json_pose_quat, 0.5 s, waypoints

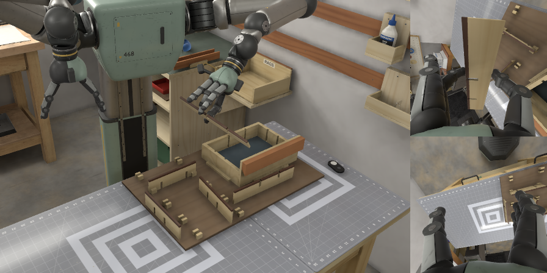R 386 -292 301, 0 0 -100, 0 100 0, 126, tips 0 -75 145, 23 74 147, 0 74 147, -23 74 147. L 487 54 262, 33 -69 -64, -41 51 -76, 45, tips 0 32 145, 23 -83 143, 0 -30 146, -23 -78 145. Base. Camera 1470 -451 890, -75 39 -54, 44 90 4
{"right": {"position": [0.386, -0.292, 0.301], "rotation": [0.001, -0.001, -1.000, 0.000], "gripper": 0.126, "thumb": [0.000, -0.075, 0.145], "index": [0.023, 0.074, 0.147], "middle": [0.000, 0.074, 0.147], "ring": [-0.023, 0.074, 0.147]}, "left": {"position": [0.487, 0.054, 0.262], "rotation": [0.064, -0.265, 0.866, -0.419], "gripper": 0.045, "thumb": [0.000, 0.032, 0.145], "index": [0.023, -0.083, 0.143], "middle": [0.000, -0.030, 0.146], "ring": [-0.023, -0.078, 0.145]}, "base": [0.000, 0.000, 0.000]}

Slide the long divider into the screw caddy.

{"left": {"position": [0.519, 0.000, 0.268], "rotation": [0.043, -0.093, 0.809, -0.579], "gripper": 0.030, "thumb": [0.000, 0.024, 0.143], "index": [0.023, -0.088, 0.141], "middle": [0.000, -0.016, 0.143]}}
